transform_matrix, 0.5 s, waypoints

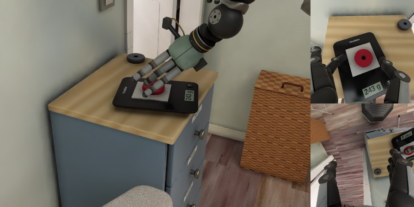R 478 -292 237, 0 0 -100, 0 100 0, 126, tips 0 -75 145, 23 74 147, 0 74 147, -23 74 147. L 528 8 75, 68 3 -73, 2 -100 -3, 83, tips 0 52 145, 23 -97 134, 0 -48 147, -23 -97 134. Camera 101 757 479, 44 -75 -50, -85 -52 4
right matrix: -1.000 0.001 -0.004 0.478 0.001 1.000 0.001 -0.292 0.004 0.001 -1.000 0.237; gripper: 0.126; thumb: 0.000 -0.075 0.145; index: 0.023 0.074 0.147; middle: 0.000 0.074 0.147; ring: -0.023 0.074 0.147
left matrix: 0.730 0.019 0.683 0.528 -0.004 -0.999 0.032 0.008 0.683 -0.026 -0.730 0.075; gripper: 0.083; thumb: 0.000 0.052 0.145; index: 0.023 -0.097 0.134; middle: 0.000 -0.048 0.147; ring: -0.023 -0.097 0.134

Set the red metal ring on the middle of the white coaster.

right matrix: -1.000 0.001 -0.002 0.476 0.001 1.000 0.001 -0.294 0.002 0.001 -1.000 0.237
left matrix: 0.730 0.020 0.683 0.478 -0.004 -0.999 0.034 0.006 0.684 -0.028 -0.729 0.124; gripper: 0.081; thumb: 0.000 0.050 0.145; index: 0.023 -0.102 0.129; middle: 0.000 -0.049 0.146; ring: -0.023 -0.102 0.129
